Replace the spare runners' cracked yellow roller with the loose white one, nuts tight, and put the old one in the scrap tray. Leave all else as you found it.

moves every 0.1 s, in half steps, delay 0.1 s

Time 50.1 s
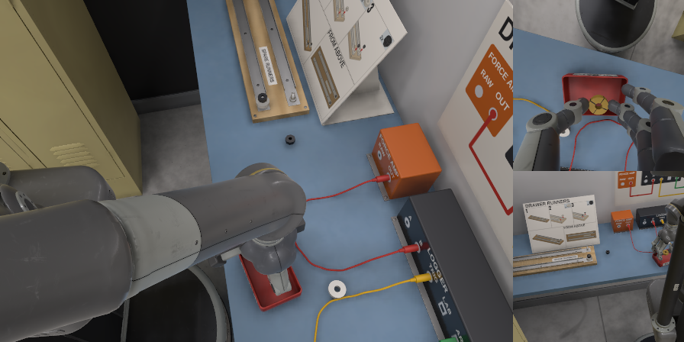C558 R494691313498600503463497593031t500472676i530552681m500526678r470553681e440556262

Ri500523497r500523497
Ri500523495r500523495
Ri500523494r500523494
Ri500522492r500522492
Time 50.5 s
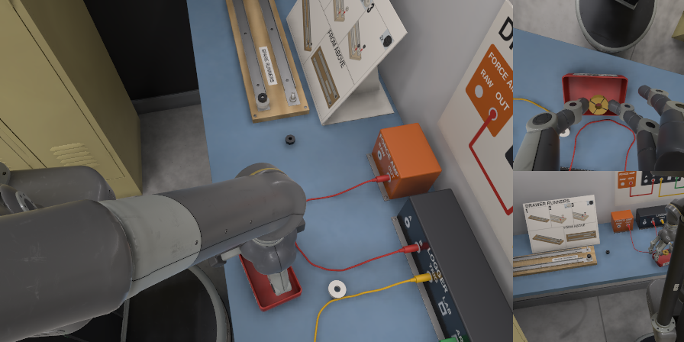C558 R494691313498600503463497593031t500472676i530581677m500526678r470581677e440556262

Ri500520492r500520492
hold
R500502500
R500512496
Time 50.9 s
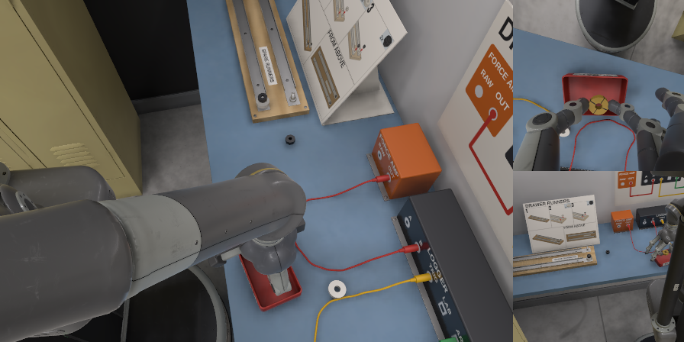C558 R494691313498600503463497593031t500472676i530603669m500526678r470603669e440556262

R500524494499498498500
R499532496
R498532501
R500528500498500501500
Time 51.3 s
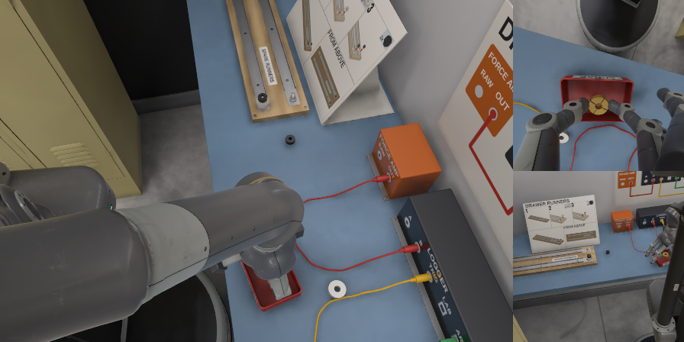C558 R494696313499600503462497593031t500472676i530604668m500526678r470605668e442558262

R500524500
R501514502
hold
Ri500507497r500508496
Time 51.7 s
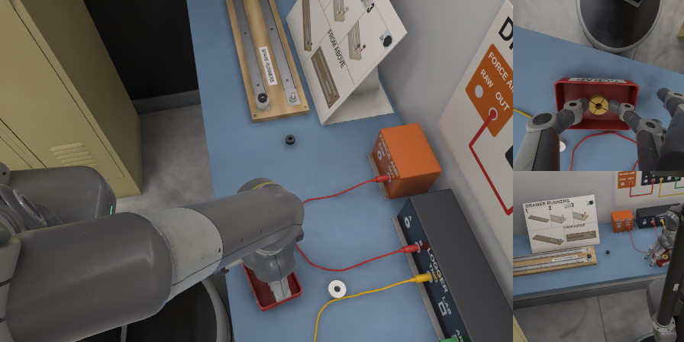C558 R494701313499600502462498593031t500472676i530604668m500526678r470605668e447560263

hold
Rt500495500i500507497m500505500r500508496
Rt500491500i500507497m500509500r500506497
Rt500488500i500507497m500512500r500506497
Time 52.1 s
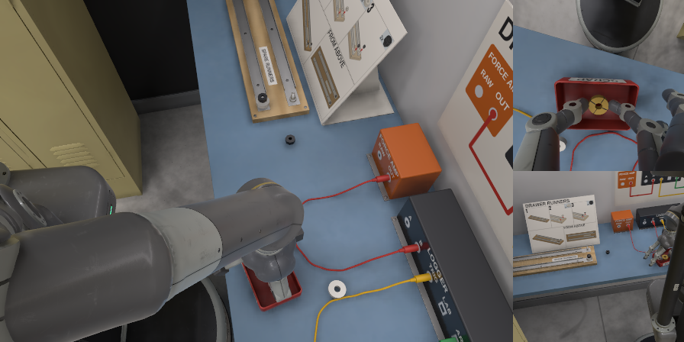C558 R494701313499600502462498593034t500470676i530611665m500528678r470613664e447560263

Rt500496500i500507496m500503500r500506497
Rt500501500i500508494m500498500r500506496
Rt500505500i500508493m500494500r500507495
Rt500504500r500506495
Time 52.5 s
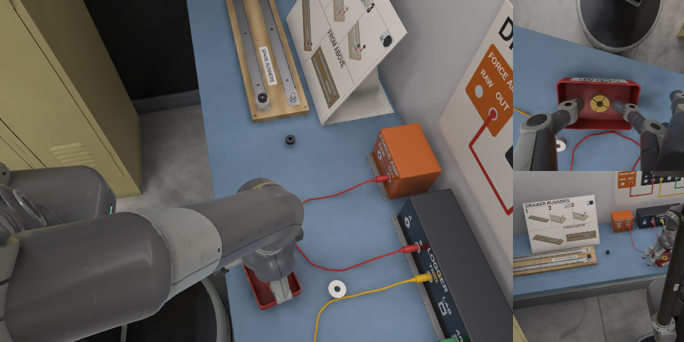C558 R494701313499600502462498593045t500464676i530621660m500533678r470621660e447560263

Ri500504497m500498500
hold
hold
R500482500499500498500
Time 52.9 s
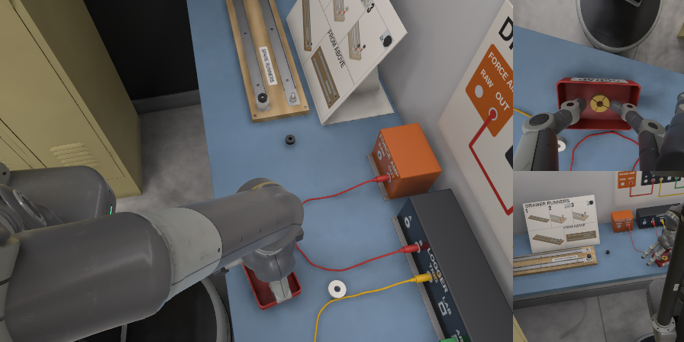C558 R494701313499600502462498593039t500467676i530627655m500530678r470626656e447560263

R500460500
R497440499497500499500
R498430501e450470505
R500436500
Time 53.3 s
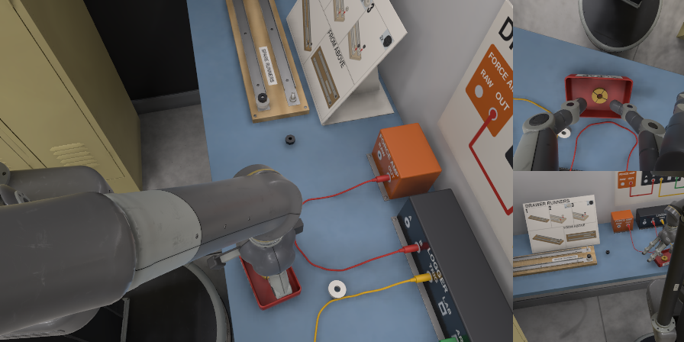C558 R494690313500600501462500593039t500467676i530626655m500530678r470626656e440555264

R500448500498500501500
R501472502
R501492502
hold
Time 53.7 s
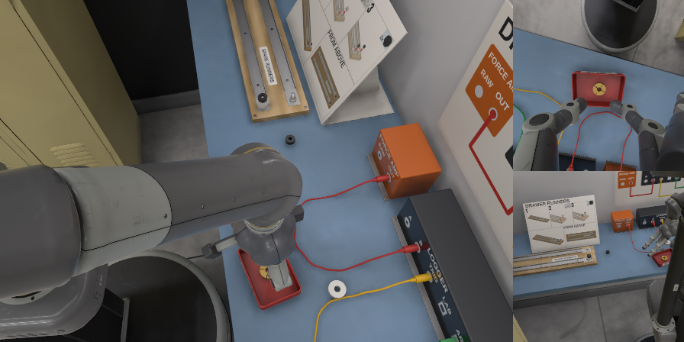C558 R493681313500600500462500593039t500467676i530626655m500530678r470626656e432551266

hold
Rt500499500m500501500
Rt500491503m500509502
Rt500472506i500499501m500527504
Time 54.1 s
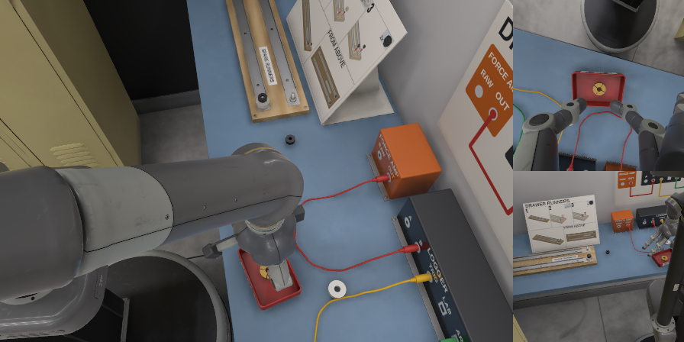C558 R494681313500600500462500593040t500467676i530626655m500531678r470626656e432551266

Rt500454504m500547503r500499501
Rt500449498m500548498
Ri500499501m500531496
Rt500479494m500517495
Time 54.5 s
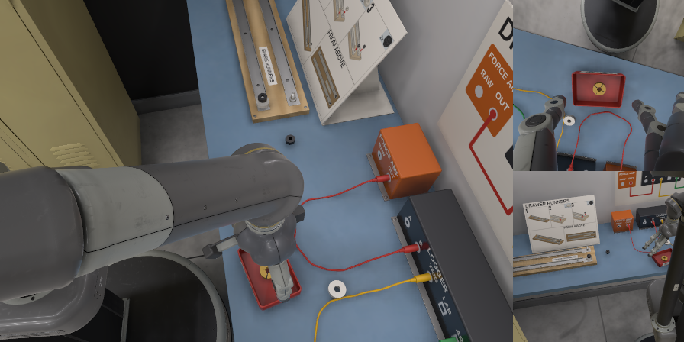C558 R494681313500600500462500593134t500421681i530625656m500579682r470625656e433551266

hold
hold
R519502494502522499500t500502499m500497500
R539504489503548501500t500510499m500488500
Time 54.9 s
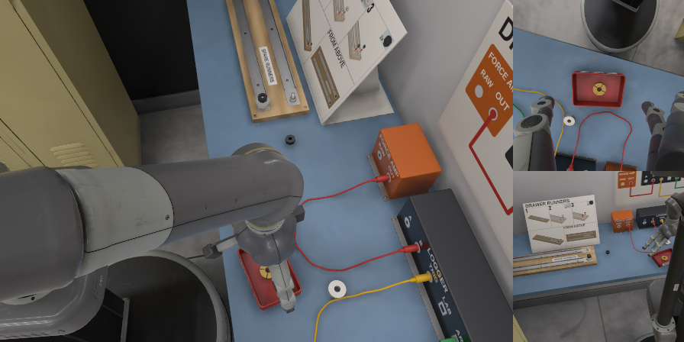C558 R494681313500600500464500593152t500409677i530625657m500589678r470625656e433551266

R559508485503570501500t500511499m500488500
R573510484502588499500t500510499m500489499
R579510481502596499500t500508499m500489499e546520512
R579510481502598499500t500507500m500489500e543522511
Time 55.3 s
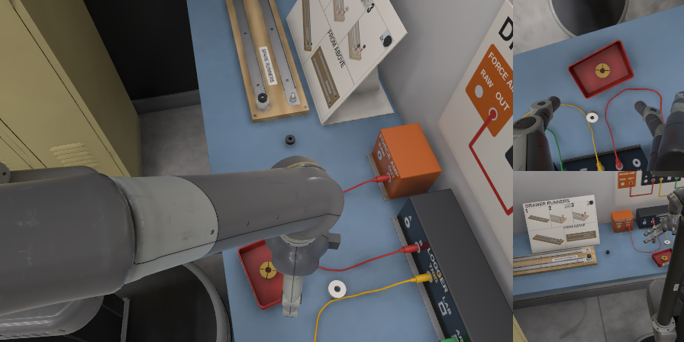C558 R508683309500600502522498597130t500421676i530625657m500575678r470625656e440553268

R572512480501596497500t500507500m500488500e539518517
R563514485501592497500t500507500m500487500e535514518
R548516489499568498500t500507500m500488500e532514515
R533524491499542498500t500508500m500488500
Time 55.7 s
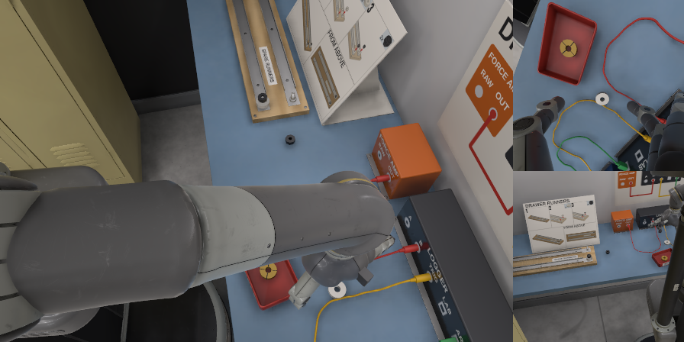C558 R523686305501600502581498559107t500429676i530625657m500560678r470625656e449558271

R521536494499520498500t500509500m500488499
R514544497t500509500m500488494
R508546499t500510500m500488489
R502538499t500510500m500487484
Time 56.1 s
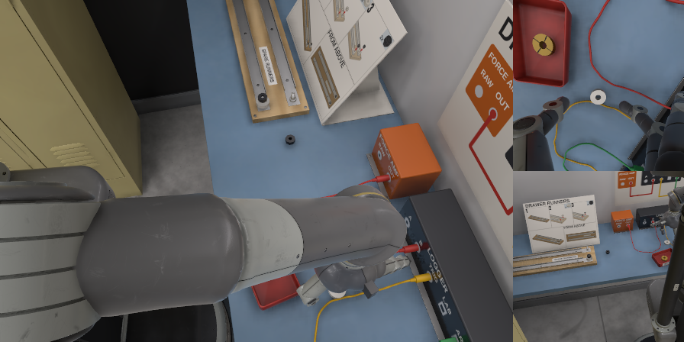C558 R528695304502600501588498547083t500438676i530625657m500544674r470625656e456563272

R498522501t500510500m500495493
Rt500509499m500496493
R500500500t500511493m500498497
Rt500512488
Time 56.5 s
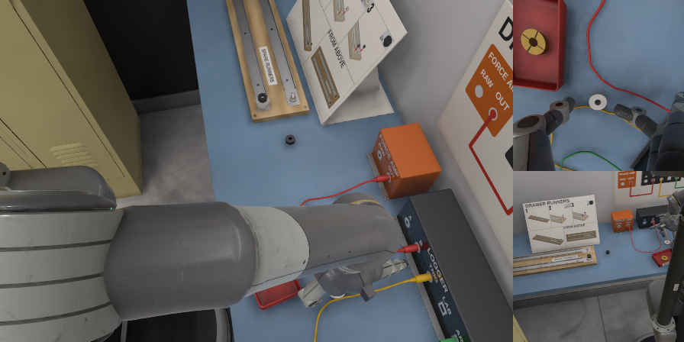C558 R528699304502600501588498548063t500449676i530625657m500535662r470625656e459565271

Rt500512485
Rt500511492m500496498r500499501
Rt500512499i500497503m500484493r500494505
Rt500498502i500499500m500501500r500500501
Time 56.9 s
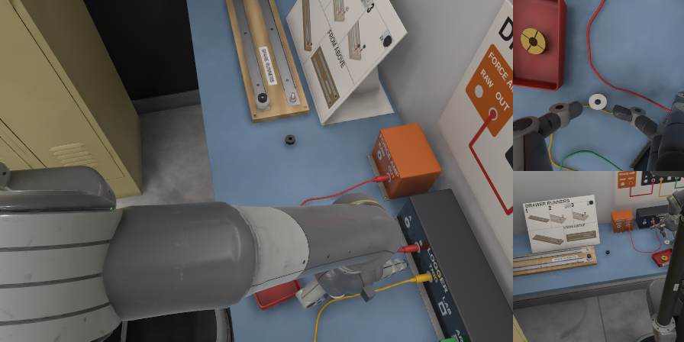C558 R528699304502600501588498548044t500464662i530625657m500531659r470625657e459565271

Rt500498496i500500499r500501499
Rt500497496i500502498
hold
Rt500500498
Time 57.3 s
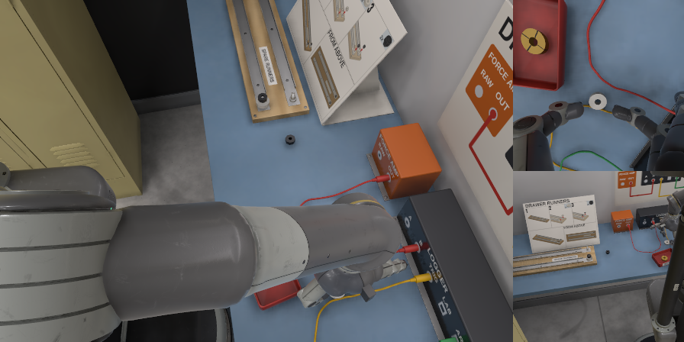C558 R528699304502600501588498548045t500464659i530625656m500533660r470624657e459565271

R500502500
R502512499
R501522497
R501526497
R500524500
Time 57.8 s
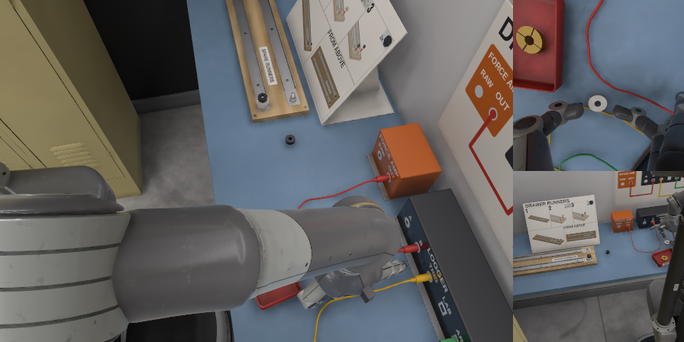C558 R528702304502600501588498548045t500465658i530625657m500533660r470624657e460567271

R500522500
R500518500
R500510500
hold
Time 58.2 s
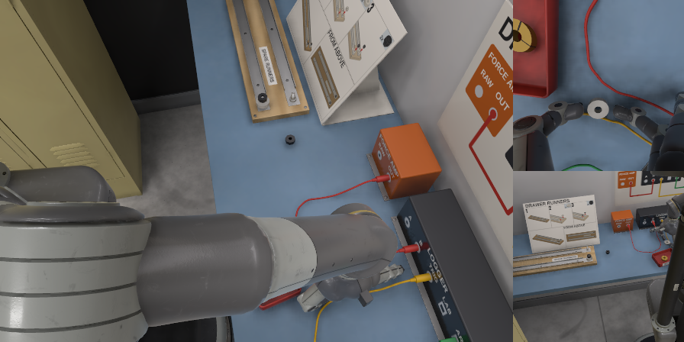C558 R528706304502600501588498548045t500465658i530625657m500533660r470624657e463569271

R500502500
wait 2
Rt500507500m500495500
hold
Rm500495500
Rm500495500
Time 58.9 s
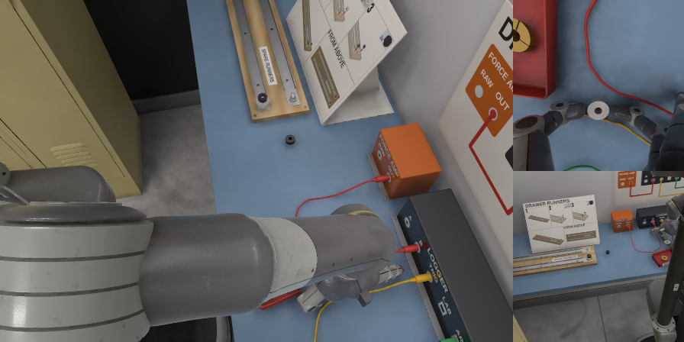C558 R528707304502600501588498548038t500468657i530625657m500530660r470624657e463569271

Rt500503500m500495500
Rm500495500
Rt500499500i500499501m500499499r500499501
Ri500494505m500498499r500494505
Rt500501500i500493506m500497499r500493506
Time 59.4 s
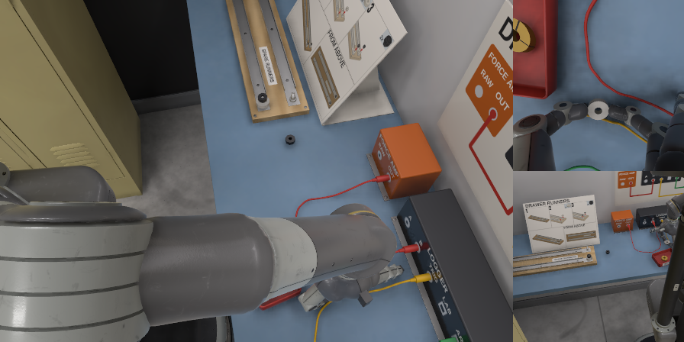C558 R528707304502600501588498548031t500471658i530625657m500526660r470624657e463569271

Ri500493506r500492506
R500496500i500492506r500493506
R500486500m500497499r500493505
R500478500
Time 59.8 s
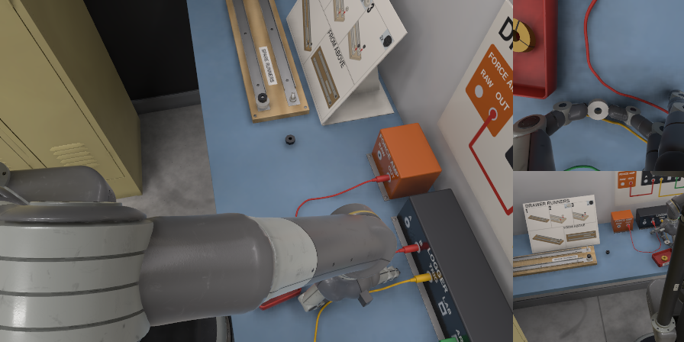C558 R528706304502600501588498548031t500471658i530617664m500526660r470616664e463569271

R500474500t500502499i500497502m500497499r500498501
R500476500r500499501e486490493
R500476500
R500476500
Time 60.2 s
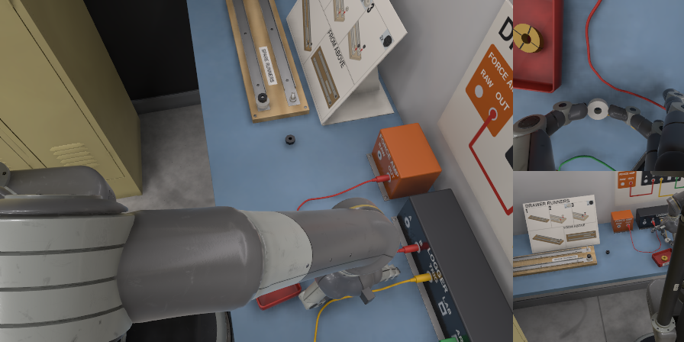C558 R528701304502600501588497548031t500471658i530612667m500525660r470612667e460567271

R500476500
R500476500
R500476500
R500476500
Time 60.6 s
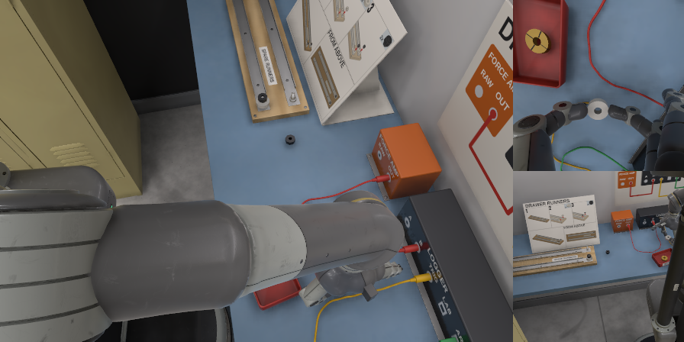C558 R528696304502600501588497548031t500471658i530611667m500525660r470611668e457564271

R500478500
R501478502
R501476502
R500476504
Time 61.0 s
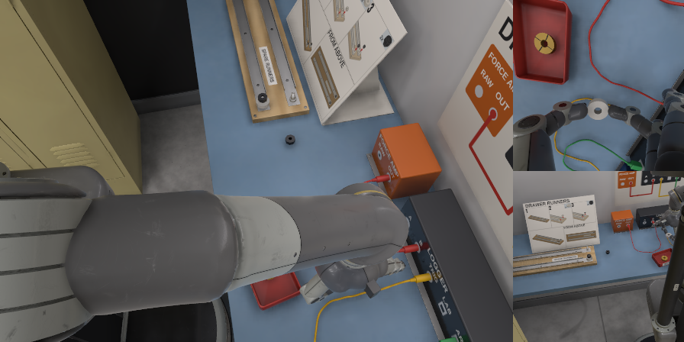C558 R528691304502600501588497548031t500471658i530611667m500525660r470611668e455562272

R499478507
R498480512
R498482516
R497486519500496500500
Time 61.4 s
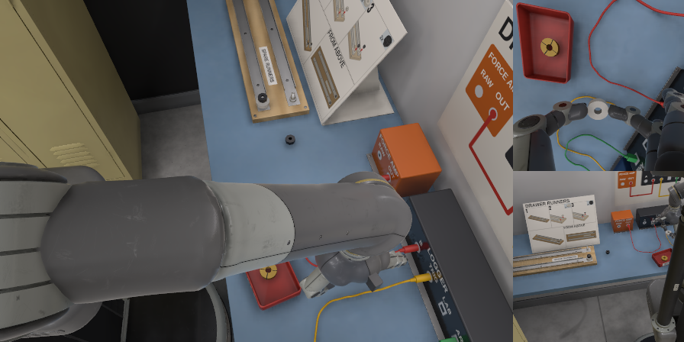C558 R528686305502600501588497548031t500471658i530611667m500525660r470611668e452559273

R497490520500492500500
R495492536500486500500
R491492564500478500500
R488494587500472500500e515504522
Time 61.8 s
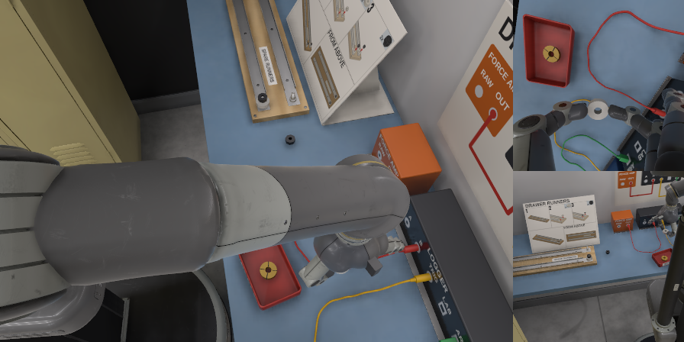C558 R527683311502600501585497553031t500471658i530611667m500525660r470611668e452558275

R486496598500470500500e521508526
R485498603500468500500
R486496605500468500500
R484496606502470499500
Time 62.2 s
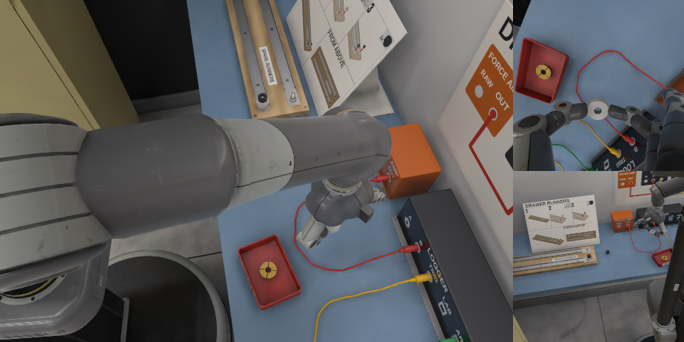C558 R524682332502600502570497571031t500471658i530611667m500525660r470611668e456559282

R486496605502470499500
R486496605500470500500e532520541
R484496606500470500500
R485496603502470499500
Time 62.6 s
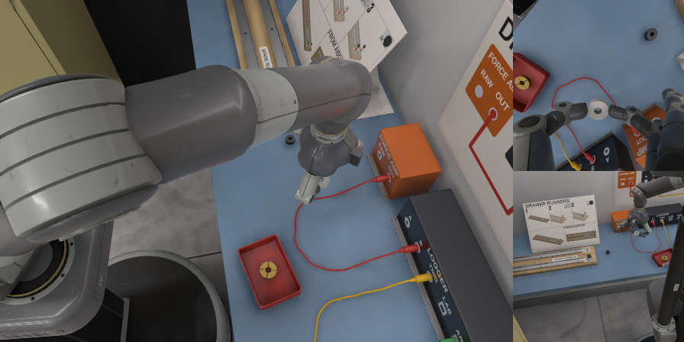C558 R521681356502600502551498586031t500471658i530611667m500525660r470611668e463562292

R486496605502468499500
R486496605500468500500
R486496605500470500500
R484496604502470499500e524532559
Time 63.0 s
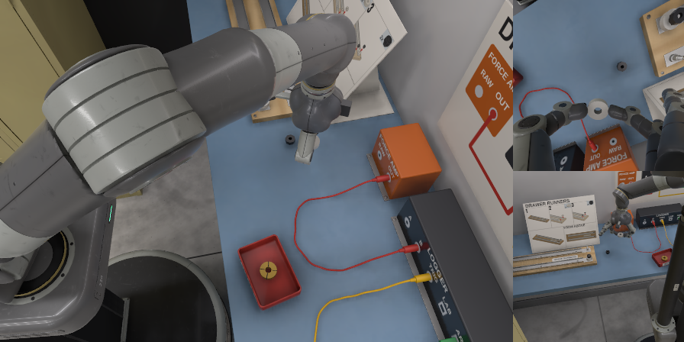C558 R518681379501600502529498596031t500471658i530611667m500525660r470611668e469567304

R485496603502470499500e522534560
R485498603502470499500e517532569
R486498605502470499500e512534573
R485496601502470499500e508536574
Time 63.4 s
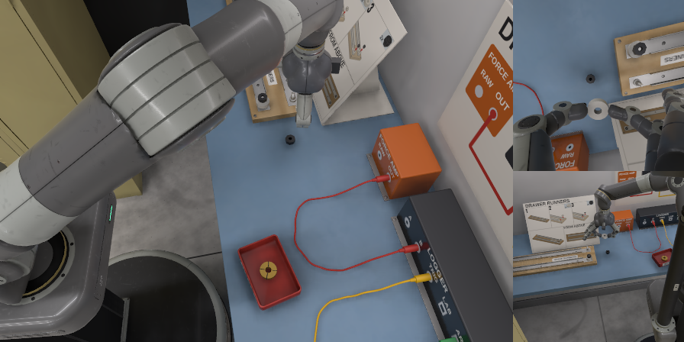C558 R515680403500600503506497600031t500471658i530611667m500525660r470611668e473574319

R486496594502472499500e505536571
R489502574502478499500e504532559
R494514543501486497500
R499514518501494497500
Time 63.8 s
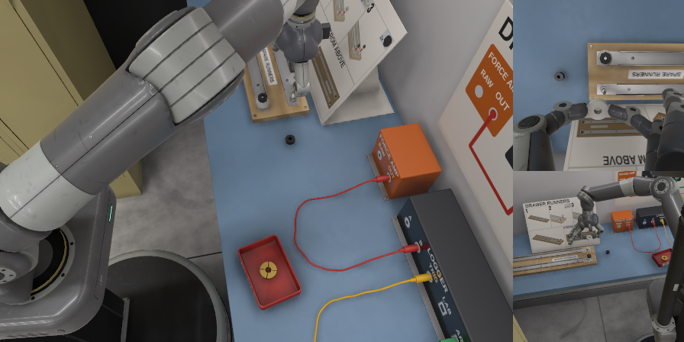C558 R512680423499600503485497599031t500471658i530611667m500525660r470611668e475582334

R500506504
hold
hold
hold
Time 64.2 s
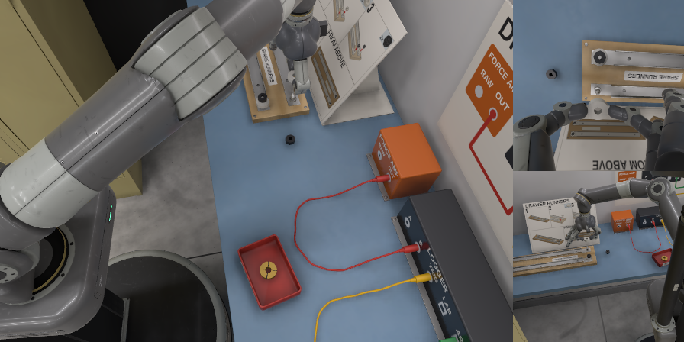C558 R512682425500600503482497598031t500471658i530611667m500525660r470611668e475584336

hold
R498518501
R496538501
R498550501
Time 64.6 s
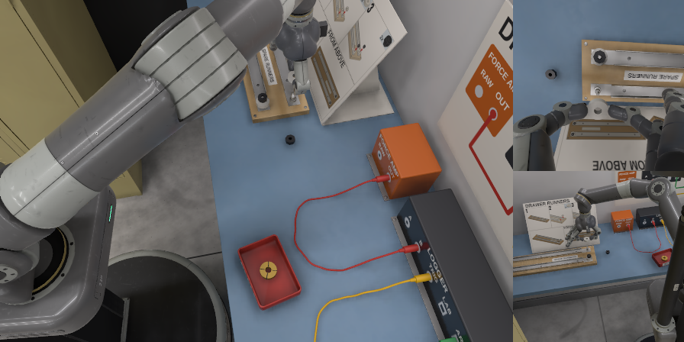C558 R512683425500600503482497598031t500471658i530611667m500525660r470611668e475584337

R500548500
R499538498
R499524498500500500500
R500518500
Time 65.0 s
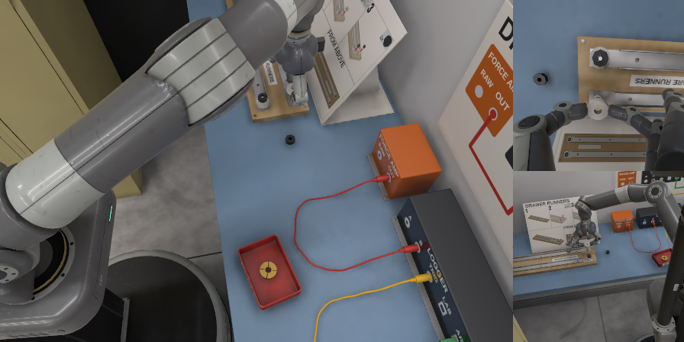C558 R511693426500600503482497598031t500471658i530611667m500525660r470611668e477589338

R500518500
R500516500
R500514500
R500516500
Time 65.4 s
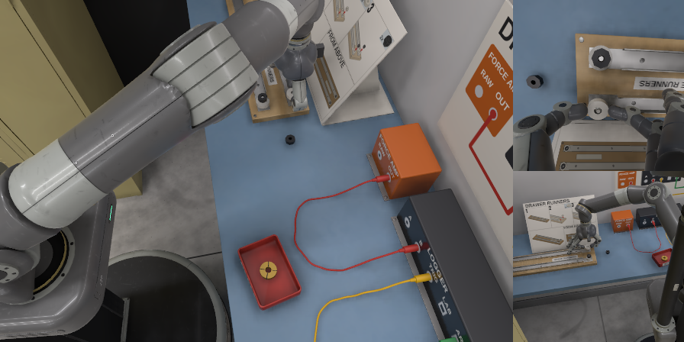C558 R511697426499600503483497598031t500471658i530611667m500525660r470611668e478591339

R500516500
hold
hold
hold
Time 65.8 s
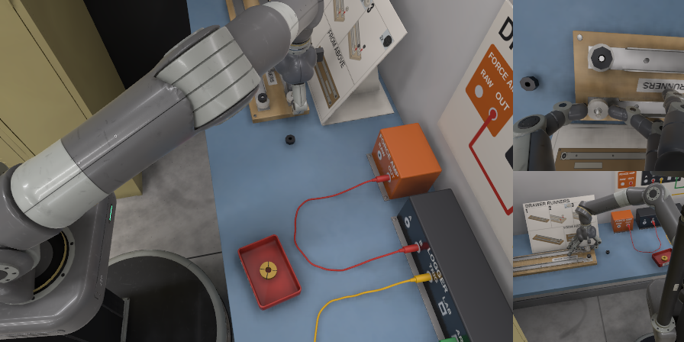C558 R511700426500600503483497598031t500471657i530611667m500525660r470611668e478592339

hold
hold
Rt500501500m500499500
Rt500500499m500499500
Rt500498500m500502500
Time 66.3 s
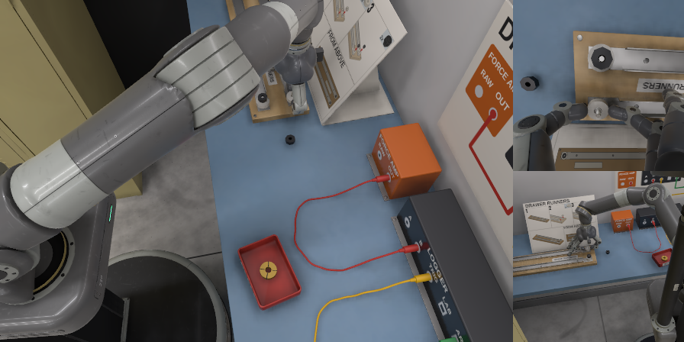C558 R511700426500600503483497598031t500471657i530611667m500526660r470611668e478592339

Rt500497500m500503500
Rt500496500m500504499
Rt500495500i500504497m500505500r500504497
Ri500508494r500509493
